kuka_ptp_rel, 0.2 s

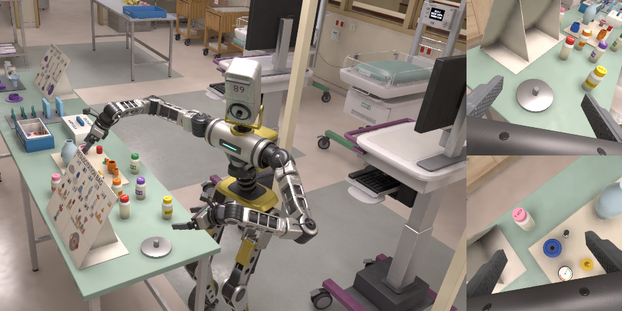R joints 80 87 -67 104 -118 83 57, 449 -535 216, 44 -39 -81, -66 -75 0, 110. L joints 45 51 -37 106 -73 60 -42, 470 112 191, 21 -87 -45, -97 -24 0, 110. Torso joints 416. Base. Camera 1434 1038 1159, -70 -54 -46, -65 76 10

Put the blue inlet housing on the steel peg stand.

R: PTP_REL {A1 -0.71, A2 0.51, A3 -0.44, A4 0.41, A5 -0.20, A6 -1.23, A7 0.65}
